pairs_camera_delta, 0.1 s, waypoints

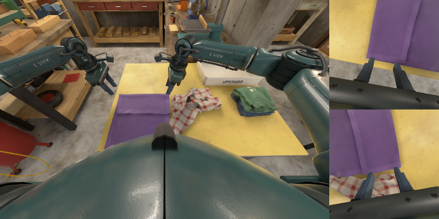R 19 -107 557, -27 55 79, -1 -82 57, 46. L -259 -104 555, 27 54 79, 1 82 -57, 45. Base. Head 0 54. Camera 1323, 0 -58 -81

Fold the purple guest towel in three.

R: position x=-1 y=-9 z=+12 rotation rx=-0.8 ry=+0.6 rz=+0.0 | L: position x=+1 y=-9 z=+12 rotation rx=-0.6 ry=-0.8 rz=+0.2 | base forward=+0 left=+0 turn_left=+0.0 | head pan=+0.0 tilt=-0.8
